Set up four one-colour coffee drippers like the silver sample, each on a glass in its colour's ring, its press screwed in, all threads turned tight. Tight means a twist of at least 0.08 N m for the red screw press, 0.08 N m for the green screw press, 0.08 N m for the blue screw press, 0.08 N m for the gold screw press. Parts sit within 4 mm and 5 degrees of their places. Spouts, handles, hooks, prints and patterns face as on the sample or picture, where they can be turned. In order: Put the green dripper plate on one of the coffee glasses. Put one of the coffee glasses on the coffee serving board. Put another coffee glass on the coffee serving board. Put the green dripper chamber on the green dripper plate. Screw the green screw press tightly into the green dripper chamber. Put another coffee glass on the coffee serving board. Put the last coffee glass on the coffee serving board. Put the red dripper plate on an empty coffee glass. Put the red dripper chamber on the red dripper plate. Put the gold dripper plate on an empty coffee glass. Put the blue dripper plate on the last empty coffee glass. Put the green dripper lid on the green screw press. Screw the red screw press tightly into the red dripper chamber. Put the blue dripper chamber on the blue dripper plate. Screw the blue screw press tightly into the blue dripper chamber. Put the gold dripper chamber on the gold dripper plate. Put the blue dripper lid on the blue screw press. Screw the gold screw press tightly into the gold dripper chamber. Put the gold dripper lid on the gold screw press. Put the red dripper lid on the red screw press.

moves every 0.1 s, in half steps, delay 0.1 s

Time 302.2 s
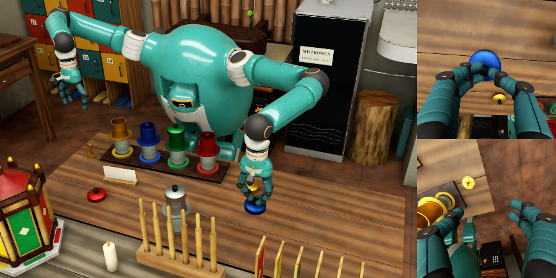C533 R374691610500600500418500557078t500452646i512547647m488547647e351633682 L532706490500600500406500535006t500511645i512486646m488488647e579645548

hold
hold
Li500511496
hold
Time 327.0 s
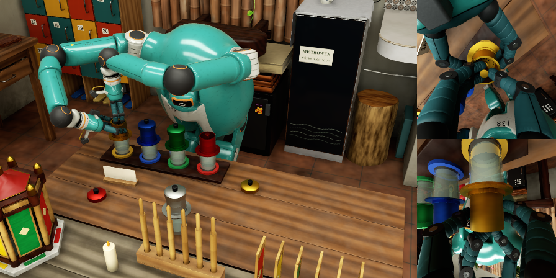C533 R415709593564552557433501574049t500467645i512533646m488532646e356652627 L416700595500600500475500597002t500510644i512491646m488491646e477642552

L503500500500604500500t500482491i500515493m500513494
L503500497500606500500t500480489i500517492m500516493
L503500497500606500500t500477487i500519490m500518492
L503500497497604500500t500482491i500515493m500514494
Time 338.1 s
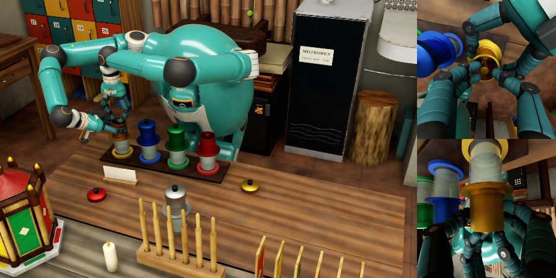C533 R415709593564552557433500575049t500467645i512533646m488532646e356653627 L416698594499600500401499511017t500518645i512483646m488484646e478636553

L500500497503394500500
L499500496501394502500
L502500496502394499500
L503500497502394499500
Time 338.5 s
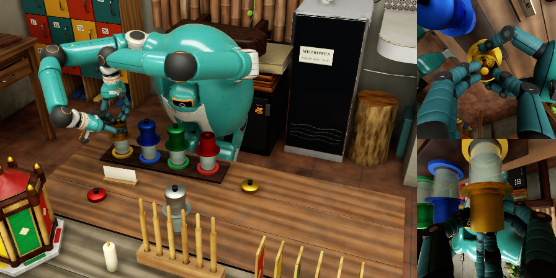C533 R415709593564552557433500574049t500467645i512533646m488532646e356652627 L416698594499600500423499436017t500518645i512483646m488483646e479632554

L502500499500402500500
L502500499500438500500
hold
hold
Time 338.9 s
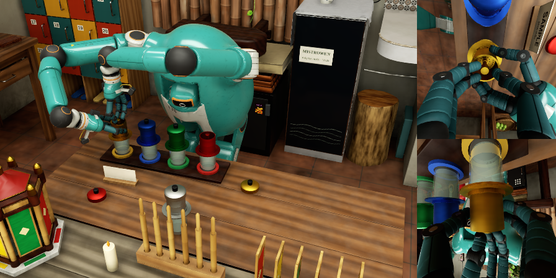C533 R415709593564552557433501574049t500467645i512533646m488532646e356652627 L416698593499600500470499405017t500518645i512483646m488483646e479628555

L500500500500500500500
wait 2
L498504501t500497500i500503500m500504500
L498508501t500496500i500504500
L500510500t500496500m500504500
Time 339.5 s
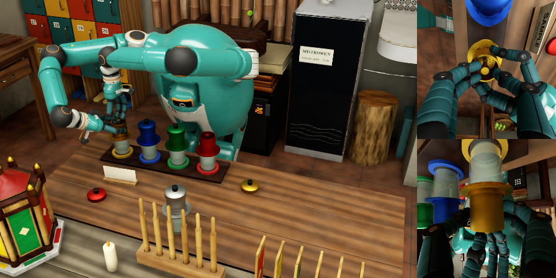C533 R415709593564552557433500574049t500467645i512533646m488532646e356652627 L416698594499600500470499405014t500516645i512484646m488485646e479628555

L500508500t500496500i500504500m500505500
Lt500496500i500504500
L500502500500504500500t500501500m500502500
L499502498500522500500t500495498i500503499m500504498
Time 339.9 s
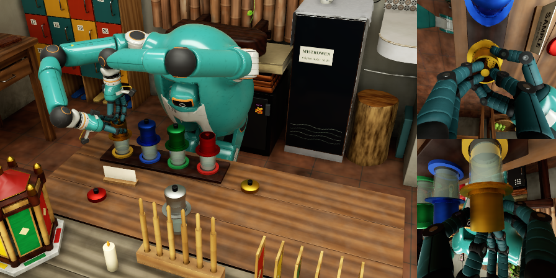C533 R415709593564552557433500574049t500467645i512533646m488532646e356652627 L416700594499600500470499405007t500513646i512488646m488489647e479629555

L497502500500546500500t500484492i500511495m500512494
L497502500500572500500t500474486i500518491m500519491e497512497
L497500503500594500500t500474485i500521490m500520490
L497500503500604500500
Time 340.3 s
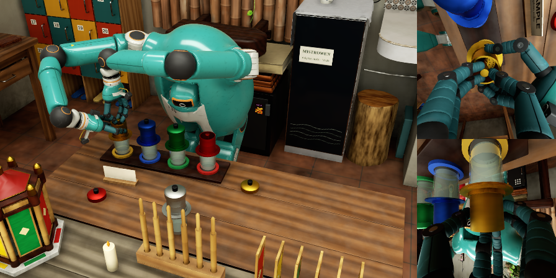C533 R415709593564552557433500575049t500467645i512533646m488532646e356652627 L416700594499600500434500425003t500510644i512489646m488491645e479631555

L498500504498604501500t500480489i500517492m500515493
L500500503498604501500
L500500503497606500500
L500500503497606500500t500479489i500518492m500516493
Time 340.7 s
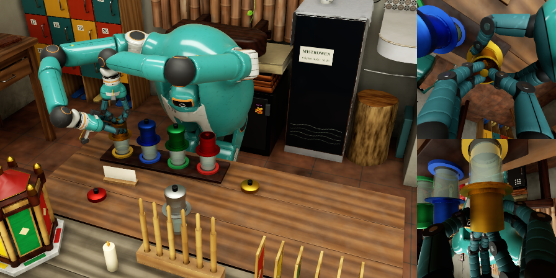C533 R415709593564552557433501575049t500467645i512533646m488532646e356652627 L416700594499600500400499494003t500510644i512489646m488491645e478635553

L500500503498604501500
L501500504500604500500
L503500503499606498500
L501500502498606501500
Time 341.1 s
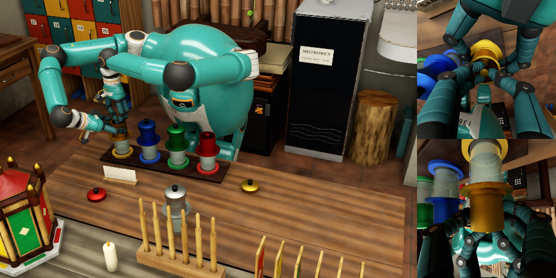C533 R415709593564552557433500574049t500467645i512533646m488532646e356652627 L416700595500600500425500567003t500510644i512489646m488491645e477639553

L501500502498606501500t500477487i500520490m500518492
L503500500500604500500t500479488i500519491m500516492e499508498
L503500500500600500500t500483491i500515493m500513494
Ri500475494m500473491 L503500500498578501500
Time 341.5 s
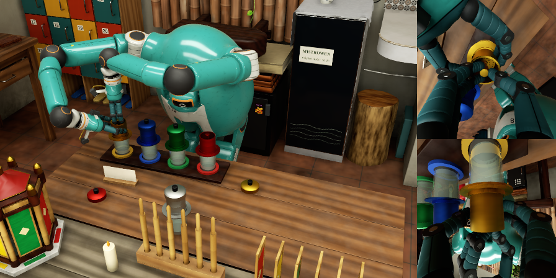C533 R415709593564552557433500575049t500467645i512533646m488532646e356653627 L416700595500600500494500600003t500510644i512489646m488491646e477642552

L500500500498552501500
L500500500500540500500
L500500500500536500500
L500500500500536500500t500480489i500518491m500515493
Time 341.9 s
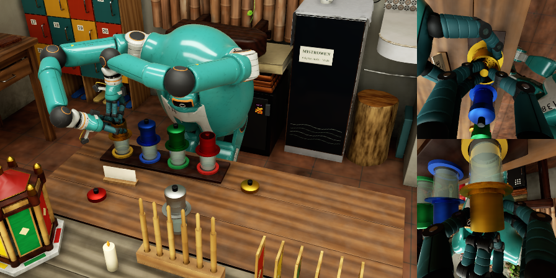C533 R415709593564552557433500574049t500467645i512533646m488532646e356653627 L417700595499600500534501594003t500510644i512489646m488491646e477643552

L500500500500536500500t500481490i500517492m500514494
L500500500500536500500t500483492i500516493m500513495
L500500500500536500500t500481489i500518491m500515493
L500500500500538500500t500478488i500520490m500517492
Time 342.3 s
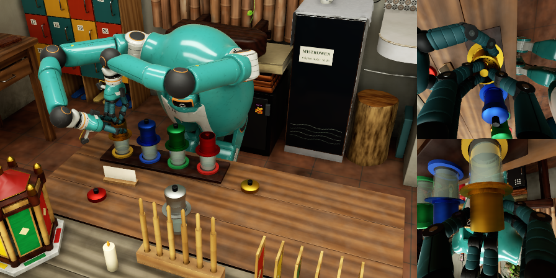C533 R415709593564552557433500574049t500467645i512533646m488532646e356653627 L417700595499600500558501581003t500510644i512489646m488491646e478644551

L500500500500538500500t500475486i500522489m500519491
L500500500500536500500t500476486i500521489
L500500500500536500500t500476486i500522489m500519490
L500500500500538500500
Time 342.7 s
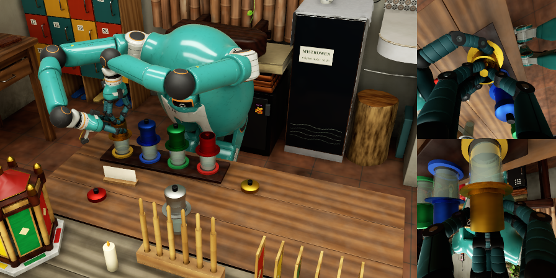C533 R415709593564552557433500575049t500467645i512533646m488532646e356653628 L417700595499600500578501562002t500510644i512489646m488491646e478645551

L500500500500536500500
L500498500500526500500
L500498500500518500500
R500500500 L500500500500498500500
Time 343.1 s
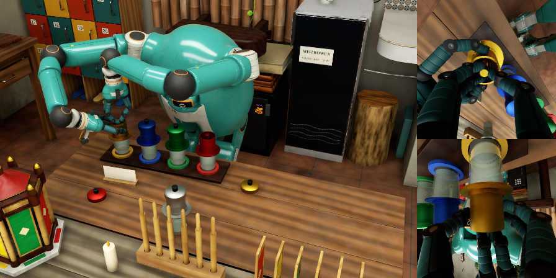C533 R415709593564552557434500575049t500467645i512533646m488532646e356653628 L417700595499600499590501543002t500510644i512490646m488492646e478646551

hold
hold
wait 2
R500500500t500526492i500479495m500477493 L500500500502500499500t500479489i500518491m500516493
R500498500t500511498i500491499m500490498 Lt500491496i500508497m500507497
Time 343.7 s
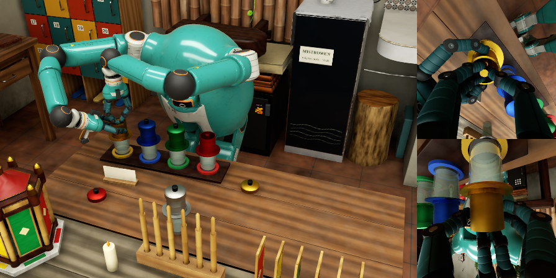C533 R415709593564552556433500575049t500467645i512533646m488532646e356653628 L417700595499600499589501545002t500510644i512490646m488492646e478646551

Rt500499500i500501500m500501500 Lt500501500i500499500m500499500
R500498500t500498500i500502500m500502500 L500498500t500502500i500498500m500498500
Rt500497500i500503500m500503500 L500496500t500503500i500497500m500497500
R500498500t500497500i500503500m500503500 L500492500t500503500i500497500m500496500
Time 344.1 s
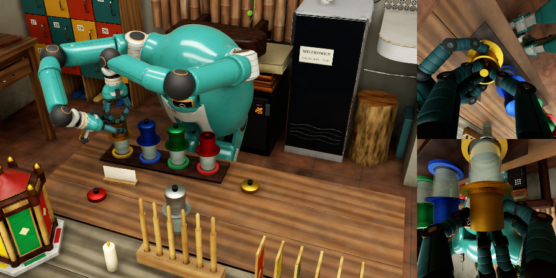C533 R415709593564552557433501575054t500465645i512535647m488535647e356652628 L417700595500600500589500545006t500512645i512487646m488490646e477646551

Rt500490500i500510500m500510500 L500484500
Rt500489500i500510500m500510500 L500478500
Rt500492500m500508500 Lt500502500i500499500m500497500
L499496498i500499500
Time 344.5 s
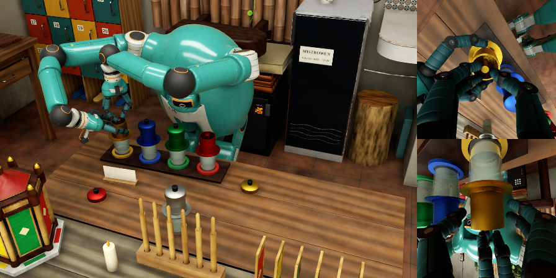C533 R415708593564552557433501575072t500455645i512544647m488543647e356652628 L417696595500600500589500545012t500515645i512485646m488486646e478644551

Ri500501500 Lt500503501m500497501
L500500500i500499501
R499500498t500504500i500496500m500496500 L503496500t500506501i500495501m500495501
R495494494497498503500t500512500i500488500m500488500 L506482498t500511500i500489500m500489500
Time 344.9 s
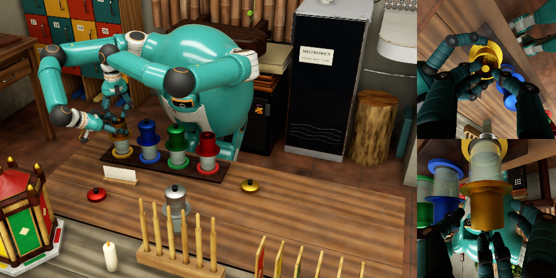C533 R415708593564552557433501575075t500453645i512546647m488545647e356652628 L417696595500600500589500545017t500518645i512484647m488483647e477644552

R488488489495496507500t500512500i500488500m500488500 L512466493502498499500m500490500
R483482483491492510500t500512500i500488500m500488500 L533458483502496499500
R478480477487490513500t500501500i500499500m500499500 L557460468500494500500i500497500
R476476471486488514500t500505499i500496499m500496499 L578464456500494500500
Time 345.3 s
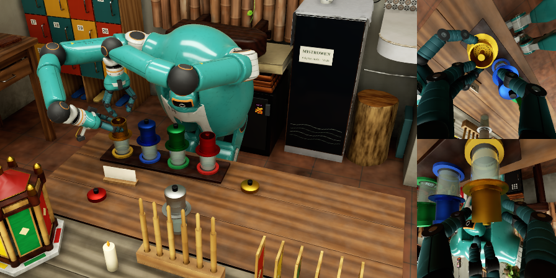C533 R412706590558559556430501572050t500467646i512533647m488533647e357650627 L422689592500600500588500547037t500528645i512474646m488473647e481641550

R475478466486488514500t500509498i500492499m500492499 L591472450500494500500
R478486458486488514500t500515497i500488498m500488498 L596482449500494500500
R486496452485488513500t500502501i500496501m500496501 L597490448e599498459
R495502450485488513500t500502500i500498500m500498500 L597494445500494497500e604500466
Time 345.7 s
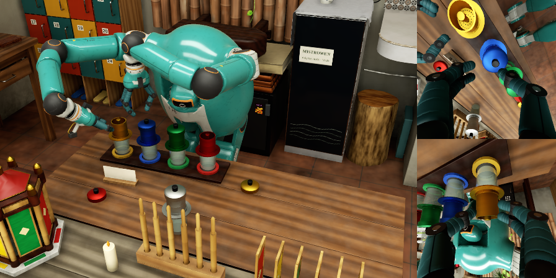C533 R406702582546570554424500565032t500477643i512525645m488525645e360646623 L442684581499600500586501551038t500528645i512473646m488473647e499639539

R499506449485488513500t500495502i500502501m500503501 L596492446500494497500e612498472
R501510448485490513500 L597496448500494497500
R501510448483490511500 L597498448500494500500
R500512450483488511500i500501500 L599506447500494500500
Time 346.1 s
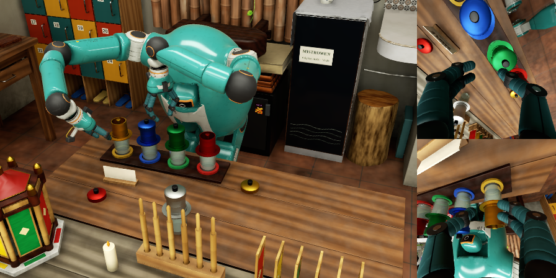C533 R406704570535580549419500558037t500473645i512526646m488527646e366645615 L463682570500600500584500555038t500528645i512473646m488473647e523639533

R500514450483488511500 L596512446499494498500
R500516450482488510500e528494474 L594518448500494497500e623508523
R499516452481488511500 L594524448500494497500e626504533
R499516452481488511500 L596530449499494498500e624504545
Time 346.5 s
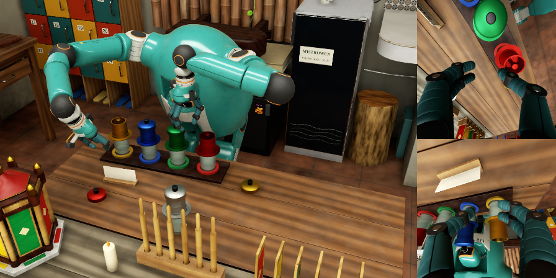C533 R405707559524588541414501550038t500472646i512527646m488527646e372644608 L484685558500600501581500558038t500528645i512473646m488473647e551642535

R500520450482490510500 L592536452500494500500e615498557
R500522453482490510500 L586550457500494500500
R499522454481488508500 L580564462499494498500
R500526456481488508500 L578572469499494498500
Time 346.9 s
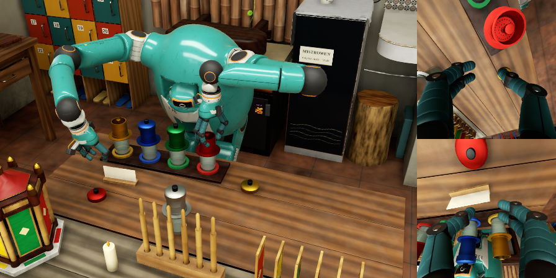C533 R405712549514594530410500543038t500472646i512527646m488527646e377644604 L504695548500600501578500562038t500528645i512473646m488473647e576642546

R500530459481488508500 L579574476
R499534462482488507500 L581574482500494500500
R501536463481490505500 L582572486500494500500
R500534466480490507500 L575566490497494500500
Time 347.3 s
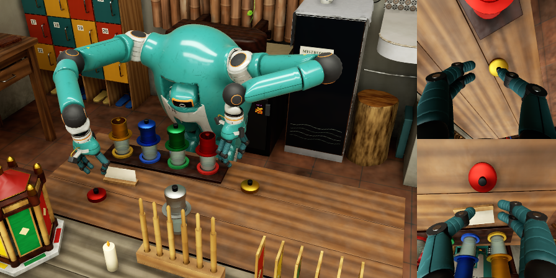C533 R405719539507598518406500534038t500472646i512527646m488527646e380647601 L522711543500600501576499565038t500528645i512473646m488473647e591638561

R500528472480488507500 L564558496497494500500
R499522480481488505500 L546550499500494500500
R498516486481490505500 L528540500500494500500
R499510493 L513522500
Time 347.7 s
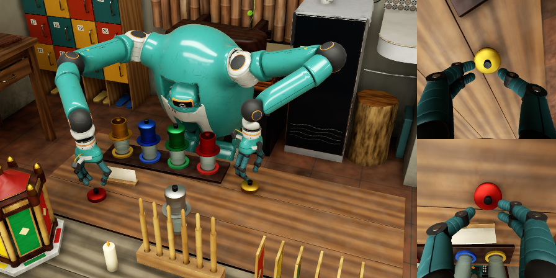C533 R404724533501600503403500526038t500472646i512527646m488527646e380649601 L534723542500600501573500568038t500528645i512473646m488473647e595633570

R502504499496498501500
hold
hold
R499506498t500504500i500496500m500496500 L498508504t500496500i500504500m500505500
